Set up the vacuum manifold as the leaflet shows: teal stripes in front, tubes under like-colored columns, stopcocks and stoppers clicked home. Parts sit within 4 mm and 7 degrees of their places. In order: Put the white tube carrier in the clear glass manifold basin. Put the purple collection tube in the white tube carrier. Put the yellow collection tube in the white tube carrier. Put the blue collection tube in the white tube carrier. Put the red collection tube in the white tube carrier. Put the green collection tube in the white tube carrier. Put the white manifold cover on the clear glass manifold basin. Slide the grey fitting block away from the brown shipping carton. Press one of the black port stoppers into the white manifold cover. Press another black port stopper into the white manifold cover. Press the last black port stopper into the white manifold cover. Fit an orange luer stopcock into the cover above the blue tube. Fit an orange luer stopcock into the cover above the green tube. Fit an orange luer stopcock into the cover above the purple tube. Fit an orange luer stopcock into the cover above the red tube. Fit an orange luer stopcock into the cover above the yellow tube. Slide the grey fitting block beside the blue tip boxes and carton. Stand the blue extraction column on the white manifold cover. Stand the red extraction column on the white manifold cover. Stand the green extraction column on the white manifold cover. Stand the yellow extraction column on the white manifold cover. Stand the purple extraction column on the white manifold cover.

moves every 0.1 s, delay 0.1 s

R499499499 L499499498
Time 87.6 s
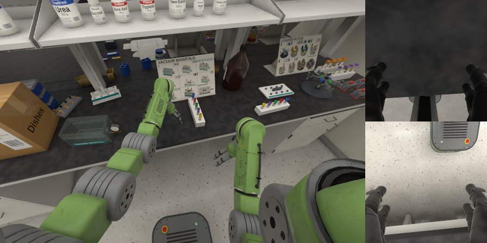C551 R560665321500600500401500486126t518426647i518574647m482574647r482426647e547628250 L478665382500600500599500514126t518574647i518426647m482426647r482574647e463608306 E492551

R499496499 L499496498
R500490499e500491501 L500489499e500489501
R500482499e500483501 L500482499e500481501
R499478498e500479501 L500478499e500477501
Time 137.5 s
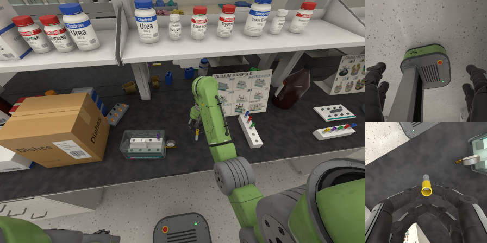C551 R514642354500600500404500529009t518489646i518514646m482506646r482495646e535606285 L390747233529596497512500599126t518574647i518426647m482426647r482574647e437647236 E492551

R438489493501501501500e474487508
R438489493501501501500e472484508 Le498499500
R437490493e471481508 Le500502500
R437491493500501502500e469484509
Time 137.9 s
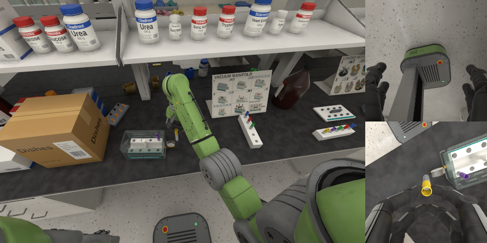C551 R488638351500600500405500531009t518489646i518514646m482506646r482495646e523599288 L390748233529596497512500599126t518574647i518426647m482426647r482574647e437648236 E492551

R438493492e467490510
R441496491501501501500e466494509
R450501491501501501500
R462505492
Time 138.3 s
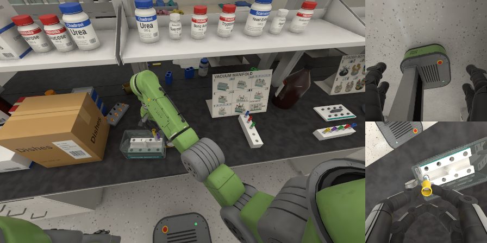C551 R462635348500600500405500533009t518489646i518514646m482506646r482495646e510594292 L390747233529596497512500599126t518574647i518426647m482426647r482574647e438648236 E492551

R479504494
hold
hold
hold
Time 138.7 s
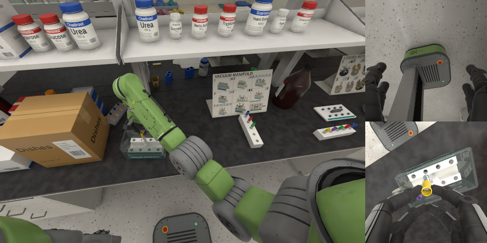C551 R454637346499600501406499533009t518489646i518514646m482506646r482495646e507595292 L390747233529596497512500599126t518574647i518426647m482426647r482574647e439647236 E492551

hold
hold
R501500500
hold
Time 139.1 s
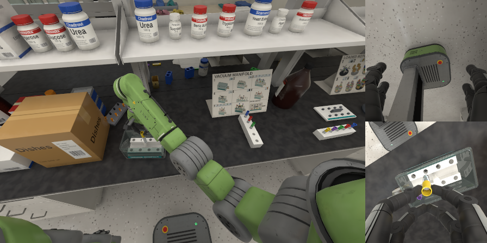C551 R454637346499600501406499533009t518489646i518514646m482506646r482495646e507595292 L390746233529596497512500599126t518574647i518426647m482426647r482574647e438647236 E492551

R502499500
hold
hold
hold
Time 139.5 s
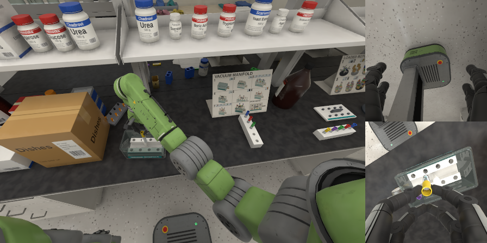C551 R454637347499600501406498533009t518489646i518514646m482506646r482495646e507595293 L390747233529596497512500599126t518574647i518426647m482426647r482574647e438647236 E492551

R502517498
R502534498
R502544498
R501539499
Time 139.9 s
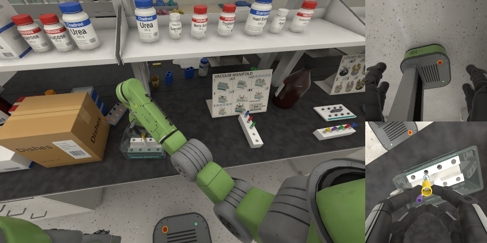C551 R455646347499600501406499533009t518489646i518514646m482506646r482495646e508603292 L390747233529596497512500599126t518574647i518426647m482426647r482574647e438647236 E492551

R501529498
R501517499
R502511499
R502510499
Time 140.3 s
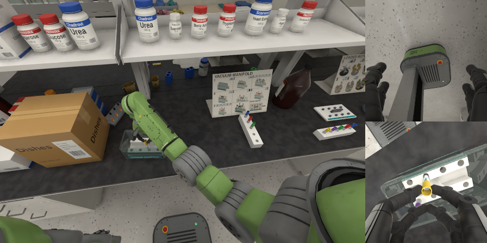C551 R455657346499600500406499533009t518489646i518514646m482506646r482495646e508608291 L390747233529596497512500599126t518574647i518426647m482426647r482574647e438647236 E492551

R501511499
R501514499
R501515499
R501515499
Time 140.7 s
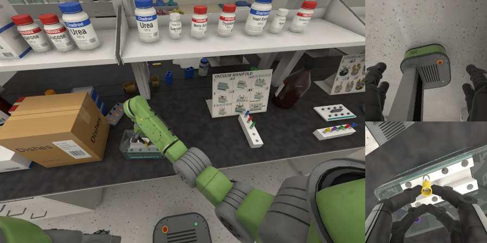C551 R455663346499600501406499533009t518489646i518514646m482506646r482495646e508611291 L390747233529596497512500599126t518574647i518426647m482426647r482574647e438647236 E492551

R502509499
hold
hold
hold
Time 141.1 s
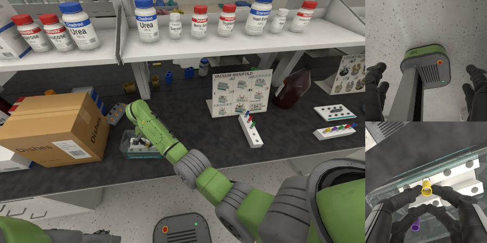C551 R455666346499600501406498533009t518489646i518514646m482506646r482495646e509613291 L390747233529596497512500599126t518574647i518426647m482426647r482574647e438647236 E492551

hold
Rt500508496i500488495m500488494r500512494
Rt500503499i500496499m500496499r500504499
Rt500499500i500501500m500501500r500499500
Rt500499500i500501500m500501500r500499500
Rt500498500i500502500m500502500r500498500
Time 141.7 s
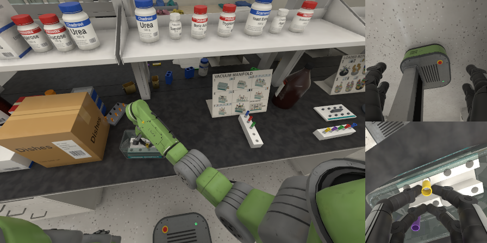C551 R455666346499600501406499533013t518487647i518516647m482508646r482494647e509613291 L390747233529596497512500599126t518574647i518426647m482426647r482574647e438647236 E492551

Rt500498500i500502500m500502500
Rt500495500i500505500m500507500r500493500
Rm500509500r500489500
Ri500502500
